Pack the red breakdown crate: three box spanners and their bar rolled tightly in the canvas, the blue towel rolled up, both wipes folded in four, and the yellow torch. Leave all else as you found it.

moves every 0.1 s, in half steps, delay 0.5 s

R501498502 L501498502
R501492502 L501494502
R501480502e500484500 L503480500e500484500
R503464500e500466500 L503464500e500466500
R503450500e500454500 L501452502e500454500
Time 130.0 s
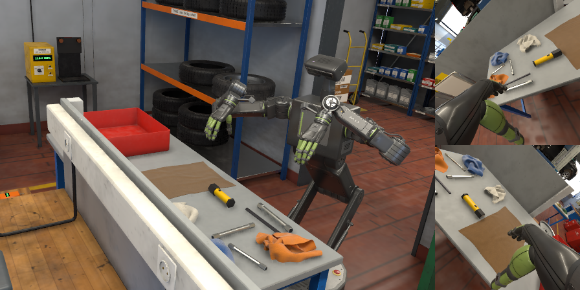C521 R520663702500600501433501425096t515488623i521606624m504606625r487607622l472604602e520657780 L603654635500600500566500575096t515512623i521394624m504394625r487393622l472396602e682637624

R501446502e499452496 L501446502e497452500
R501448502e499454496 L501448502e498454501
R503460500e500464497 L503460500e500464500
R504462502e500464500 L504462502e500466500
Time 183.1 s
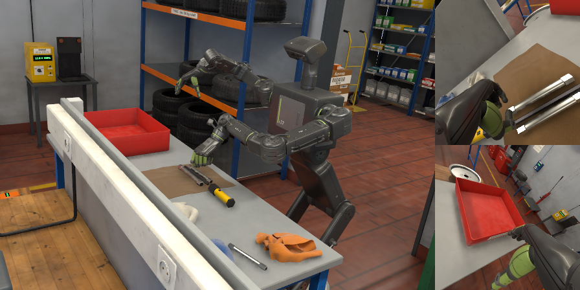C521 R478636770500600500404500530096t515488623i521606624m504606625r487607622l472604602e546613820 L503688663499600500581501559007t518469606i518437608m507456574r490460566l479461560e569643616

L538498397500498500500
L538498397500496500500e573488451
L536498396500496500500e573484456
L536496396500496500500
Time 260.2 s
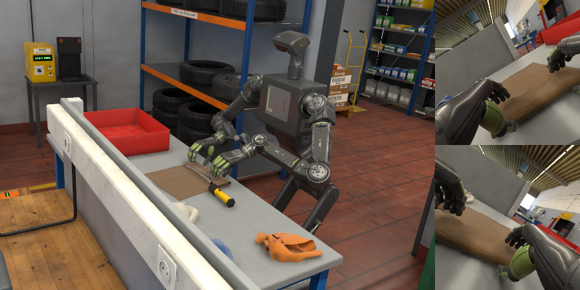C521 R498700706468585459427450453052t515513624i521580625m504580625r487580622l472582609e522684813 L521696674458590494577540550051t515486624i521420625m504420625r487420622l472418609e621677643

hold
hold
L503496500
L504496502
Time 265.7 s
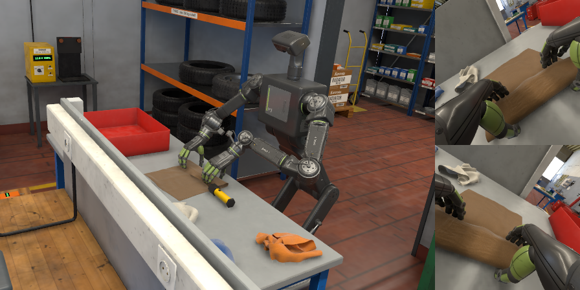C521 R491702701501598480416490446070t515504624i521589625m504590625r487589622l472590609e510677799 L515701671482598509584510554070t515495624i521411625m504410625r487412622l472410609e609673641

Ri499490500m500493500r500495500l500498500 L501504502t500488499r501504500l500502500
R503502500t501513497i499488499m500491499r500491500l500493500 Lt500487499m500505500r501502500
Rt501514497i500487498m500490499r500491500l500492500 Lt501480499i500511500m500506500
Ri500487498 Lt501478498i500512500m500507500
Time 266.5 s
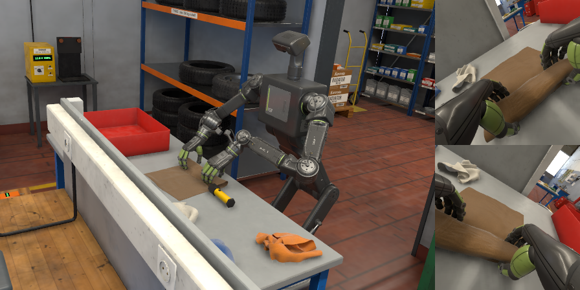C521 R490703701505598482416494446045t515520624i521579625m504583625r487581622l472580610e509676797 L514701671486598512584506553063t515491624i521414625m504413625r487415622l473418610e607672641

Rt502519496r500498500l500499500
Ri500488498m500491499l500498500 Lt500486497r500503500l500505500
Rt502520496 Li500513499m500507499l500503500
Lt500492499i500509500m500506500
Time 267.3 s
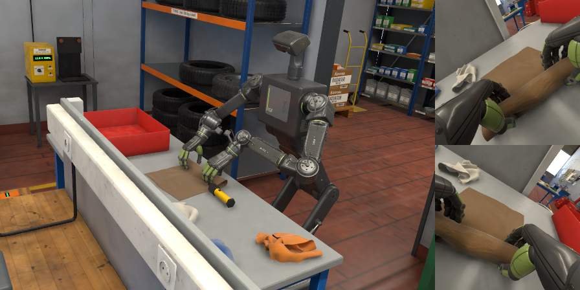C521 R490702701505598482416495446044t514519624i521576626m505580626r487578621l472573610e509676797 L514701671486598512584506553042t516477624i520421625m504420625r488419622l473424610e607672641

R517504512i499488498 L519504513t500492499r500502500 B510500499
R521504514 L523504515i500508499 B512501499
R524504517 L527504517t500490498i500509499m500505499r500502500 B513501499
R525504518 L528504519i500508499l500501500 B514500499
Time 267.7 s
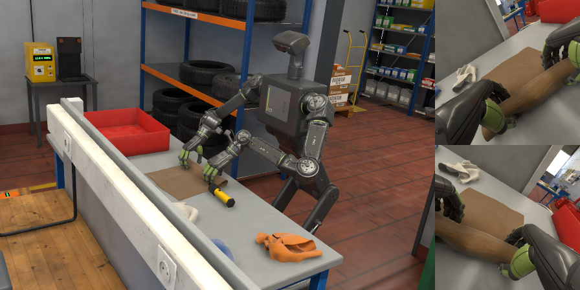C521 R491702701505598482416495446044t514519624i522576626m505580626r487578622l472572610e509676797 L514701671486598512584506554043t516478624i521422625m504420626r488420622l472426610e607672641

R528504519i499488498m499491498 L528504519t500492499r500502500 B515500499
R526504520 L528504519t499496500i500506500m500503500 B515501499
R525504518 L528504519500498500500 B514501499
R524504517l500499500 L527504517t499495499m500503500r500501500 B513500500
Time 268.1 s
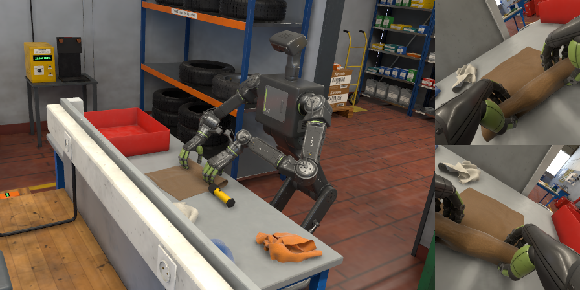C521 R491702701505598482416495446044t514519624i521575626m505579626r487578622l472572610e507677797 L514701671486598512584506553042t516479624i521423625m504421625r488422622l472426610e606673639

R521504516 L524504517t500494499e509500498 B512500500
R518506516 L523504515t500493499i500507499m500504499r500502499l500501500 B510500499
R514506511 L517504512t500491499 B508500499
R510504510 L513504510t500490498i500508499m500505499 B506500500
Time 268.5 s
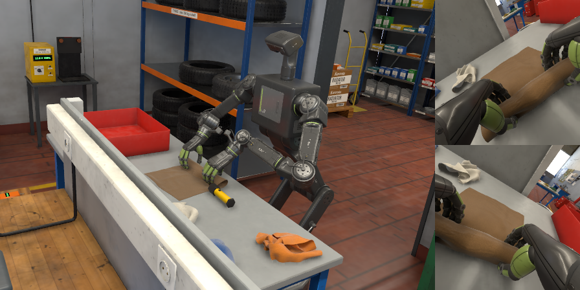C521 R491702701505598482416495446044t514519624i521575626m504579626r487578622l472572610e503678796 L514701671486598512584506553042t516479624i521423625m504422625r488424622l472427610e603674636

R506504508 L509504508t500493499i500506499m500504500r500501500
Lt500494499m500503500
hold
Lt500493499m500504499
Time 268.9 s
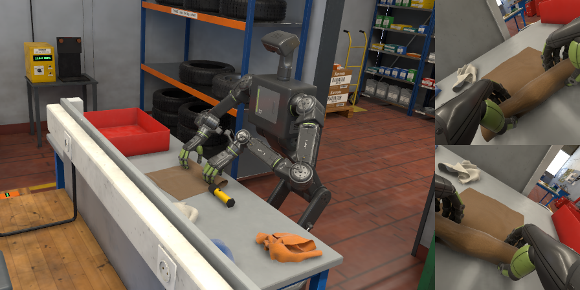C521 R491702701505598482416495446044t514519624i521575626m504579626r487578622l472572610e500679796 L514701671485598512584506554042t516479624i521423626m504422625r488424622l472427610e600674633

Lt500492499i500507499
Lt500491498
hold
Lt500494499i500506499
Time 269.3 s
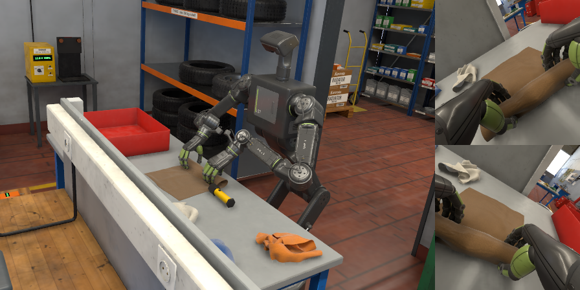C521 R491702701505598482416495446044t514519624i521575626m504579626r487578622l472572610e499679796 L514701671486598512584506554042t516479624i521423625m504422626r488424621l472428610e600675632

hold
Lt500492499
Lt500491499i500507500
R500498500502500496500 L500498500502500496500t500490498i500508499
R497496500507500489500 L499496498507500489500t500489498m500505499
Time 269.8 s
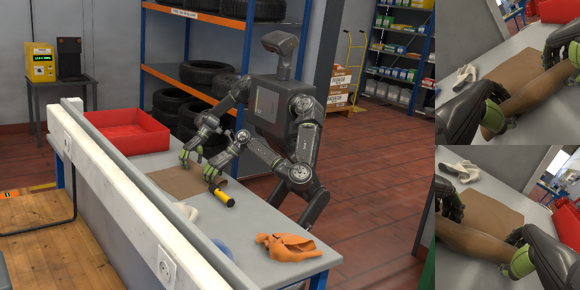C521 R491702701505598482416495446044t514519624i521575626m504579626r487578622l472572610e500679796 L514701671486598512584506554042t516479624i521423625m504422625r488424621l472428610e600675632

R496494498510500484500t502521496i500488498m500491498r501497500 L497496497512500483500
R496492498512500483500t502516497i500490498l501499500 L497494497512500480500r500501500
R496492498512502483500t501509499i500494499m500494499r501499500 L499494498512500480500t500490498i500508499m500504499r500501500
R496494498512502483500t501506499r500499500l500498500 L497494497512500480500t500489498m500505500r500501500l500501500
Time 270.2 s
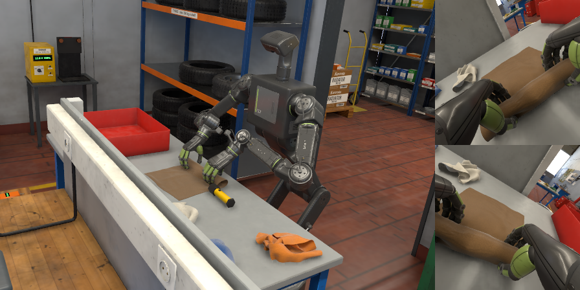C521 R491702701506598483416495446044t514519624i521575626m504579626r487578622l472572610e500679796 L514701671486598512584506554042t516479624i521423625m504422625r488424621l472428610e600675632

R496494498512500483500t500505499i500495499m500495499r500499500l500497500 L497494497512502480500t500488498i499508499r500502500
R493492498512500483500t500506498i500495499 L495492497512502483500t500487497i499509498m500505499
R495492497513500481500t501507498i500495499m500496499r500498500 L495494497510500481500t501486497i499510499m500506499l500502500
R495492497512500480500t501508498i500495499m500496499 L495494497512500480500t501486496i500510498m501507498r500502500
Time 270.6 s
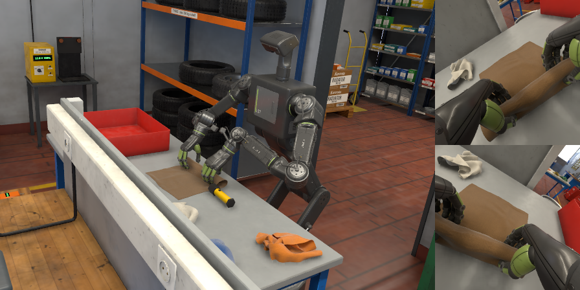C521 R490701701518598491416510446034t515525624i521572625m504576625r487575622l472571610e497678792 L514700670498598520584491554036t516476624i521426625m504424625r488426621l472428610e596673631

R496494498512500480500t501506499i500496500m500497500r500498500l500499500 L495494497512500480500t501492498i500508499m500505500l500504500
R496496498512500483500t500506499i500496499m500497500r500498500l500498500 L495494497513500481500t500497499i500506499l500504500
R495494497512500483500t500503500i500497500 L495494497513500481500t499501501i500503500m500501501
R495494497512500483500t500500501i500498500m500498500l500497500 L495494497510500481500t499503501m500501500l500503500
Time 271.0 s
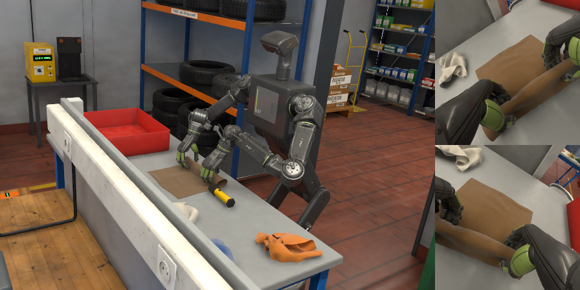C521 R489700701531595500419527448026t515528623i521568624m504571625r488574622l472568610e495676786 L513699670512595529582474552025t516469623i521431624m504427625r488427621l472429610e591671631

R495496497512500483500t500498501i500499500r500499500e487480474 L495494497510500481500t499503501i500502500
R495496497512500480500l500497500e481472480 L495494497512500483500t500503501i500501500
R495496497512500480500t500498500e479468481 L492496496512500483500t500503501e474482500
R495496497512500483500t500498501i500500501m500499501e479466481 L492498496510500481500t500503501m500500501l501501500e473474496
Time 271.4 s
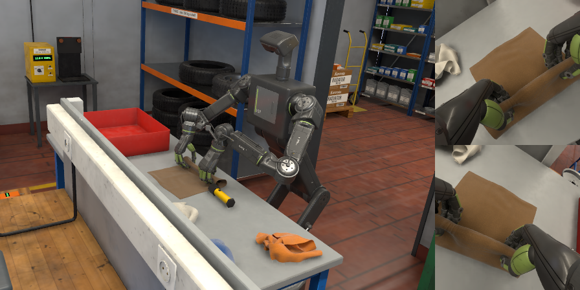C521 R488699700545589508424543451017t516534622i521564624m504569624r488572622l472567610e493673780 L512698669527589538576457548016t516464622i521434625m504432624r488429621l472433610e585669632

R495496497510500484500t500498501e481466480 L493496495509500482500e474470493
R493496495512500483500i500501501e484468480 L495496497510500484500e477468493
R495496497512500483500i500499500m500499500l500499500e485468476 L493496495512500483500
R495496497512500483500t500501500l500498500e488468476 L493498495512500483500e473478504
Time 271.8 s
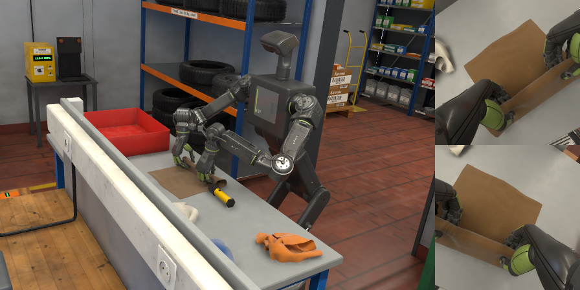C521 R487699699558580516431558456019t515531623i521564625m504567624r488571622l472564610e490669775 L511697668539580546569442544020t515468623i521434625m504433624r488429621l472435610e579668634

R495498497510500484500m500499500 L495498497512500483500t500505501i500496501m500498500r499501500l500492500e474474503
R495498497510500484500e496476470 L496498495509500482500l500493500e473472501
R496498498509500485500m500499500 L497498497507500487500l500494500
L499498498505500493500t500502500i500499500
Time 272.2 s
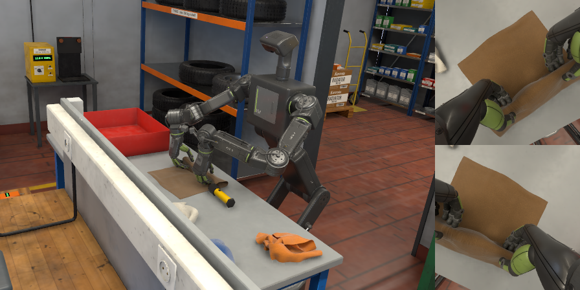C521 R486698698568570523440571462022t515529624i521564626m504567625r488571622l472563610e486662770 L509697668549570552560430538022t515470624i521435625m504433625r488429621l473436610e574661632

Rt500495500i500506500m500504500r500499500l500510500
Rm500504500 L501496502
Rt500495500l500509499
hold
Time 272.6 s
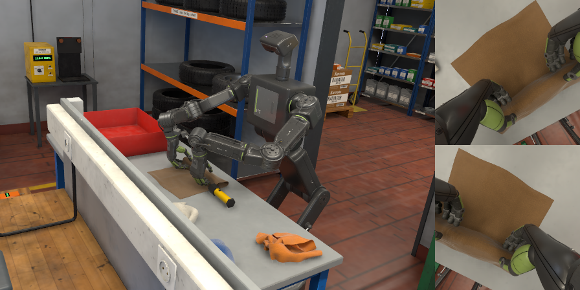C521 R485697698576558528450581468020t515530624i521563625m504566625r488571622l472561610e484656765 L508696667558558557550419532028t515474625i521431626m504431625r487430621l473430610e568656633

R500496500498500504500t499500500i500499500m500499500r500499500l500500499 L501496502497500503500t500499500i500501500m500501500r500501500
R499488498491500515500t500501500i500499500m500499500 L498488501490500513500e510490487
R497480500485500523500t500502500r500494500l500494500 L497480503485500525500r500501500l500501500
R501478502481500528500t500501500r500499500l500500501 L501478504483500530500m500501500
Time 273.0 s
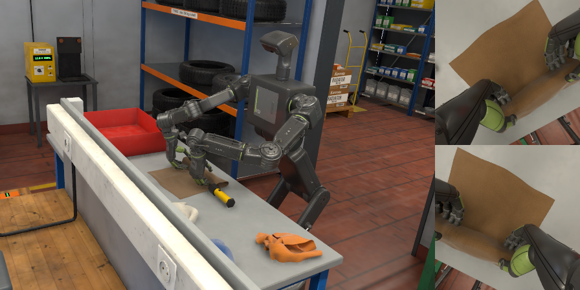C521 R485697698577557528452582469028t515526624i521568625m504569625r488570622l472570610e484656764 L508696667559556558549418530030t515475625i521431626m504431625r487430621l473429610e567655634

R507480505481500531500t500502500i500499500m500499500r500495500l500495501e492496540 L508480506481500528500t500499500i500501500r500501500
R512482508481500528500t500501500r500502500l500502500e493496542 L512482508481500528500
R513482510481500528500t500501500r500496500l501496500 L513484510483500530500t500499500m500501500r500501500l500501500
R516484510481500528500i500499500m500499500r500502500l501502500 L516486510483500530500
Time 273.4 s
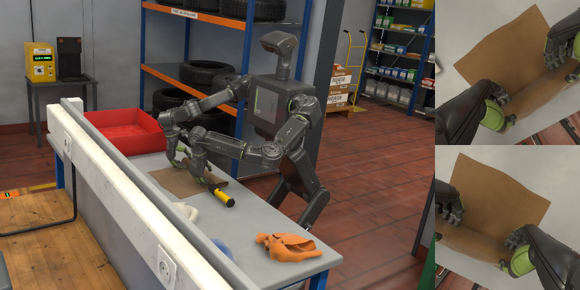C521 R484696697573563526446577465028t515525624i521568625m504568625r488569622l472571609e483655765 L507695666555563555554423534028t515475625i521432626m504431625r487431621l473429610e568655632

R516484510481500528500i500499500 L519486510483500530500t500499500i500501500m500501500r500501500
R519488510481500528500l500502500 L520488512481500528500
R520492512480500529500t500502500 L520490512481500528500t500499500m500501500r500501500l500501500
R523496515481500531500t500501500i500499500m500499500 L521496514483500530500
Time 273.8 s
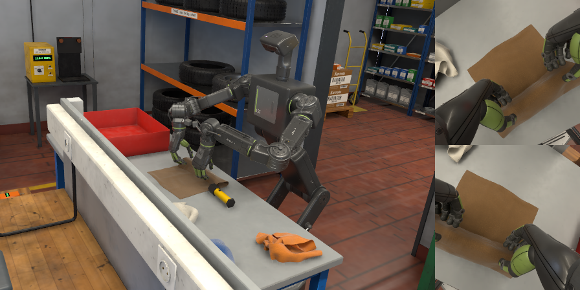C521 R485693698557581516431558456026t515527624i521567625m504568625r488566622l472568609e482655775 L508692668539581545569442544027t515474625i521433626m504432625r487432621l473430610e575654628

R524500517483500530500t500502500r500499500l500499500 L524502517483500530500t500499500i500501500m500501500r500501500
R527504517481500528500t500501500m500499500 L527504517480500529500
R527508517481500528500i500499500m500499500 L528506519481500528500m500501500r500501500l500501499
R527508517481500528500r500499500 L528508519483500530500
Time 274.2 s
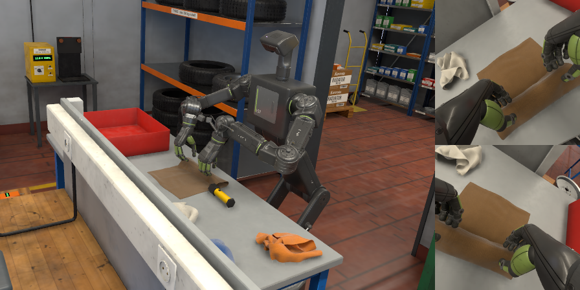C521 R488691699538593504421534449025t515527624i521567625m504567625r488567622l473569609e482656783 L511690669519593532579466550025t515473625i521434626m504433625r487433621l473430610e582654624

R528510519481500528500i500499500m500499500l500499500 L527510517483500530500t499499500i500501500m500501500r500501500l500501500
R527510517481500528500 L527510517481500528500e525522505
R525510515483500527500m500499500r500499500 L525510515483500527500m500501500l500501500e523522507
R521512514486500521500e516518520 L520512512486500521500t500499500e522524508
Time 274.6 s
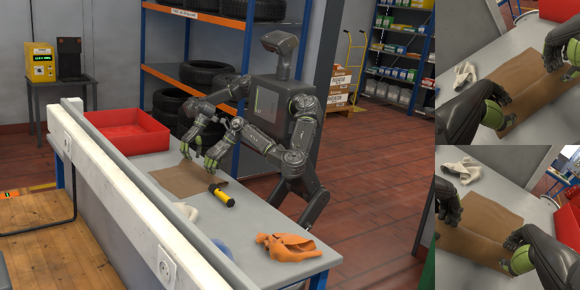C521 R492691702516598490416508446022t515529624i521566625m504566625r488566622l473568609e484659791 L515690672497598519584492553023t516472625i521434626m504434625r487434621l472431610e589657623

R516516510488500517500e515516516 L516516510488498517500e519522510
R511518507491500515500 L511518507491498515500
R508520506493500511500 L508518506493500511500
R505520503495500507500 L505520503
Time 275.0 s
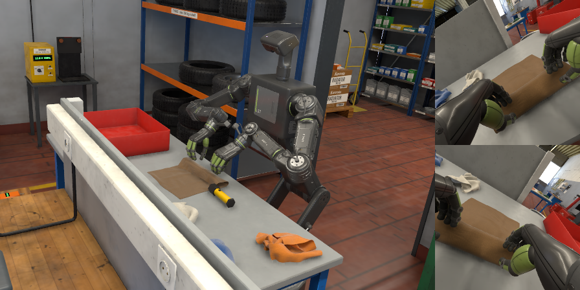C521 R497694705495597476417483447021t515529624i521565625m504565625r488566622l473567609e488665798 L520693675476597505583517552022t515472625i521435626m504435625r487435621l472432609e595662624

R504518502 L504518502498500504500
R503510500 L503510500
hold
R501498502
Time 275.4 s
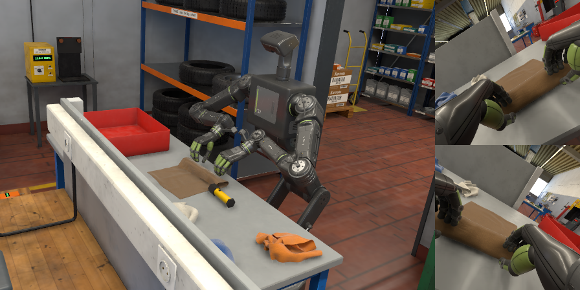C521 R500697707483593469420468449021t515529624i521565625m504564625r488565622l473567609e492669802 L523696677464593498580532551020t515471625i521435626m504436625r487435621l472433609e600667626

hold
hold
hold
L500498500
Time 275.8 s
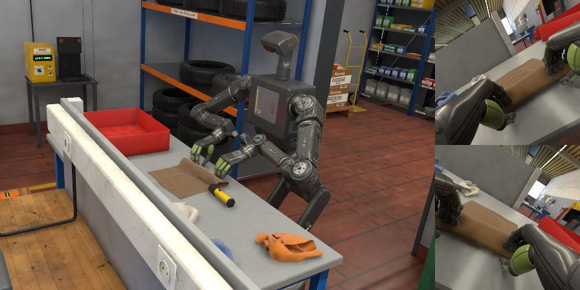C521 R500701707481593467421466449021t515529624i521565625m504564625r488565622l472567609e494671804 L523700677462592496579534551020t515471625i521435626m504436625r487435621l472433609e602669627

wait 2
R499500498503500497500 L499500498503500495500
R495504497506500492500 L495504497505500491500
R493504495507500489500 L495504497507500489500
R495502497507500489500 L495502497507500489500
R499500498504500492500 L497500500505500493500
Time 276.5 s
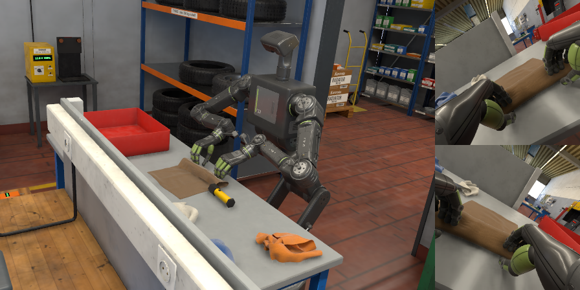C521 R500701707481593467421466449021t515529624i521565625m504564625r488565622l472567609e494671804 L523700677462592497579534551020t515471625i521435626m504436625r487435621l472433609e602669627

R500500500 L500500500
Rm500501501
hold
Rm500502501 Lm500498501
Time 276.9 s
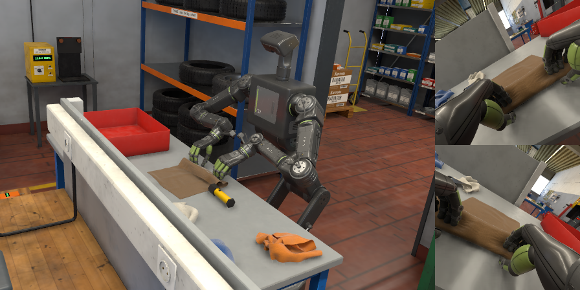C521 R499702707487595471419473448020t515529624i521565625m504564625r488565622l472567609e493670803 L522701676468595501581527552020t515471625i521435626m504436625r487435621l472433609e601668626

hold
hold
R504490505503496497500m499503501r500501500 L504490505502496496500
R506480508505492493500t500499500i500501500l500501500 L508480506504492492500t500501500i500499500m500497501l500499500
R505472506506490492500 L506472508506492492500m500498500
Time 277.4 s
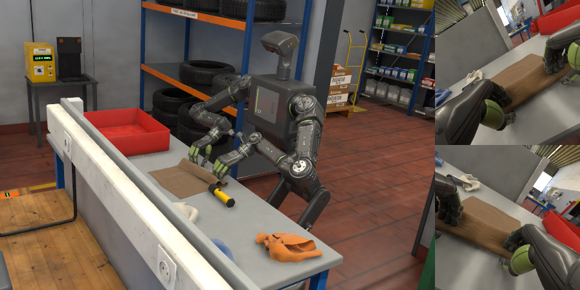C521 R499702706489595472418476448020t515529624i521565625m504563625r488565622l472567609e492669802 L521701676470595502582525552020t515471625i521435626m504437625r487435621l472433609e600667626

R501470504508492491500t500497500i500503500m500502500r500503500l500503500e479472499 L502468506508492491500t500503500i500497500m500497500r500497500l500497500
R497466500508494488500e477468491 L496466498508494488500
R489464493510496487500t500496500i500505500m501504499r500505500l500505500e476470486 L491466492509496485500t500505500i500495500m500496500r500495500l500495500
R480468485511498486500e475470476 L482468484509498485500
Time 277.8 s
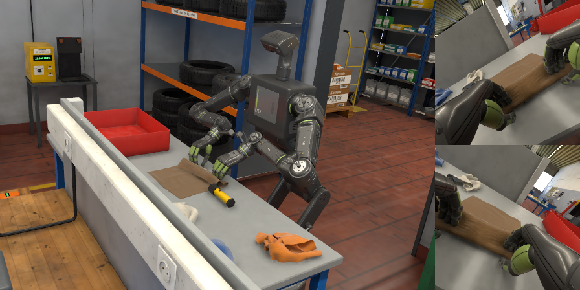C521 R499701707490596473419477446021t515529624i521565625m504565625r488565622l472567609e492668803 L522700676471596502581523554021t515471625i521435626m504435626r487435621l472433609e600668626

R471470477511498486500t500495500i500505500m500505500r500505500l500505500 L471470477511498486500t500505500i500496500m500496500r500496500l500495500e476470489
R462476469510498487500t500496500 L460476470510498487500t500504500i500497500m500497500r500496500l500496500e480470488
R455482464508500488500t500494500i500505500m500505500r500505500l500505500 L453482464508500488500t500504500i500496500m500496500r500496500l500496500e482474491
R449492459505500491500 L447492460506500492500t500504500i500496500m500496500r500496500l500496500e485480494
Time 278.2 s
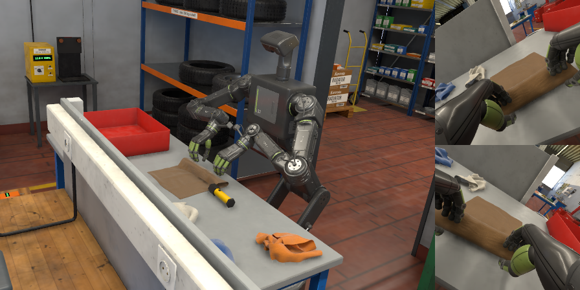C521 R499695708499598478421486441026t515527624i521567625m503567626r488568622l472569609e488663802 L522694677478597506579514559026t515473625i521433626m504432626r487433621l472431609e594667627

R447500458505500493500t500495500i500505500m500505500r500505500l500505500 L446500459506500495500t500504500i500496500m500496500r500496500l500496500
R450508461505500496500t500496500 L450510461505500496500t500505500i500496500m500496500r500496500l500496500
R458516467503500497500 L457516466503500497500
R467522475 L469520474500500497500
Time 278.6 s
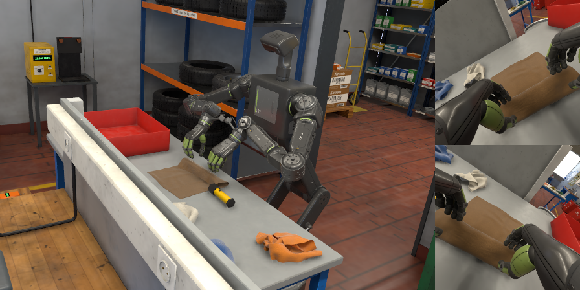C521 R493689703510599486421499439035t515522624i521572625m504572625r488573622l472575610e483656796 L516688672489599513579501561035t515478625i521428626m504428626r487428621l472426609e589661625

R478524482500500500500 L478524482
R487526490 L487526490500500500500
R493526495 L495526497
R499522498500502500500 L499524498
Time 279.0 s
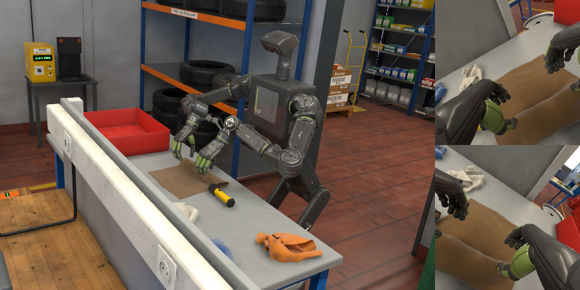C521 R482689694516598491421507439046t515517624i521577625m504577625r488578622l472580610e481654788 L505689664495598518579493561044t514483625i521424626m504423626r487423621l472421609e586658624

R501520502 L500520500
R501518502 L501518502
R501518502 L503518500
R503516500 L503518500
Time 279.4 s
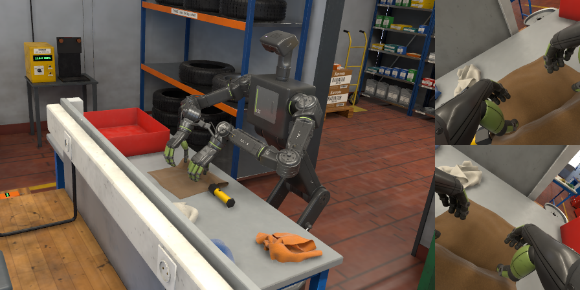C521 R476695690517598492421509439048t515515624i521578625m504578625r488579622l472580610e482656785 L499694659497598519579491561048t514485625i521422626m504422626r487422621l472420609e585659625

R501516502 L503516500
R501510502 L501508502
Lm500499500
L503504503
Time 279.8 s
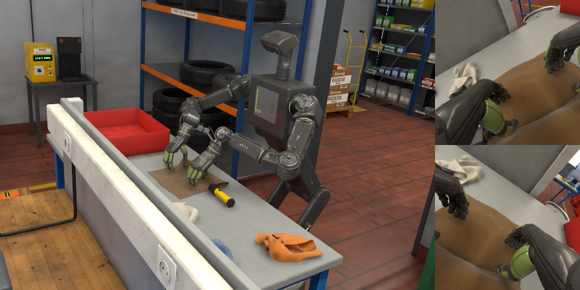C521 R475700689517598492421509440048t515515624i521578625m504578625r488579622l472580610e483658785 L498699659496598519579491561048t514485625i521422626m504422626r487422621l472420609e585661626

hold
Rt500498500i500502500m500503501r500502500l500502500 Lt501501500i500498500m500496501r500498500l500498500
R504504505500500500500m500504501r500503500 L505502503500500500500r500497500
Rt500497500i500503500m500507501r500505500l500504500 L507504505t500503500i500496500m500493501r501495500l500496500
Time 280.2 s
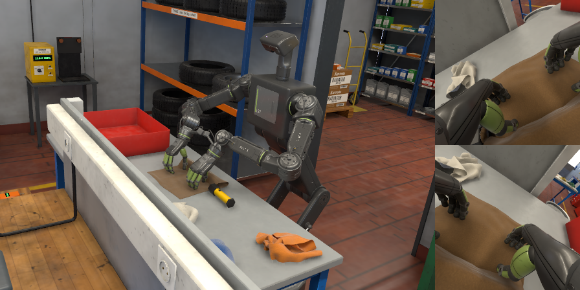C521 R475703689517598491421508439047t515515624i521578625m504577625r488579622l472580610e483660785 L498702659496598519579492561048t514485625i521422626m504423625r487422621l472420609e586662627

R507504505498500501500m500507501r500503500 L507504505500500500500r500497500
R507504505t500497500i500504500m500509501r500503500l500503500 L507504505498500501500t500504500i500496500m500492501r500497500
R505504503498500501500i500503500m500508501r500502500 L505504503i500498500m500493501l500498500
R504504505t500496500i500504500m500509501r500503500l500503500 L505504503500500500500t500504500i500497500m500491501r500497500l501499501
R504504505500500500500m500509501 L505504503501500502500m500491501
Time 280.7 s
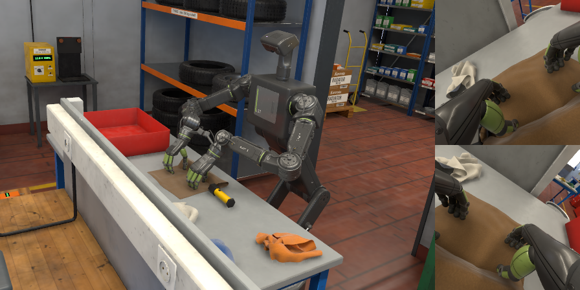C521 R475703689516598491421507439049t515514624i521579625m504578625r488580622l472582610e483660785 L499702659495598518579493561050t515486625i521421626m504422625r487420621l472418609e586662627

R504504505500500500500t500496500i500503500m499510501r500503500l501502500 L505504503t500503500i500497500m500490501r500497500l501499500
R505504503m499510501l501502500 L505504503500500500500m500491501l500497499
R505504503500500500500t501496500i500503500m499511501r500503500l500503499 L505504503t500504500i500497500m500490501r500497500l500495499
Rm499510501 L505504503500500500500m500491501
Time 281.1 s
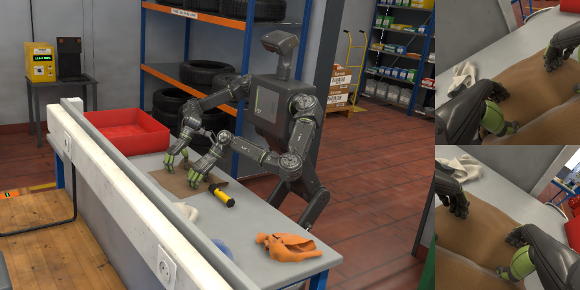C521 R476703690515598489421505439056t515511624i521583625m504582625r488583622l472586610e484660786 L499702660494598517579495561057t515489625i521417626m504418625r487417621l472415609e587663627

R504504505t501496500i500503500m499511500r500504500l500504499 Lt500505500i500496500m499490501r500496500l500497499
R504504505t500496500m500511500l500503499 L505504503
R504504505t500494500i500503500m500512500r500503500l500504499 L505504503t500506499i500496499m499490500r500497500l500497499
Rt500494500r500502500 L505504503t500505499i500498500r500498500l500498499
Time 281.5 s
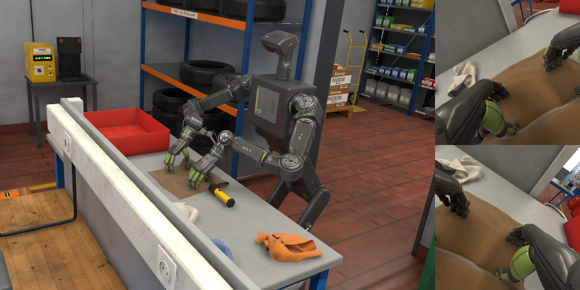C521 R477703691514598489421504439064t514508624i521586625m504587625r488587622l473589609e484661787 L500702660492598516579496561064t515492625i521414626m504413625r487413621l473413609e588663627

R503504503t500493499i500504500m499510500r500503500l500503499 Lt500507499i500497500m500491500r500497500l500497499
R504504505t500494499m499509501 L504504502
R504504505t500494499i500504500m499510500r500503500l500504498 L504504502t500507499i500497500m500492500r500497500l500497499
R504504505t500495500m499508501l500502499 L505504503t500505500e499496496
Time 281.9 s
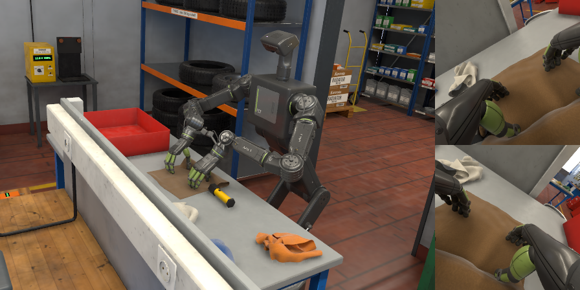C521 R478703691513598488421503439070t515505625i521589625m504592625r488590622l473592608e484661788 L501702661492598516579497561072t515495625i521410626m504408625r487410621l473409608e588664627

R504504505500500500500t500494500i500503500m499509500r500503500l500503499 Lt500505500i500497500m500492500r500497500l500498499
L504504502
R503504503t500495499i500503500m499508500r500503500l499505498 L505504503t500505500i500497500m500491501r500496500l500498499
R504504505 L505504503t500505499
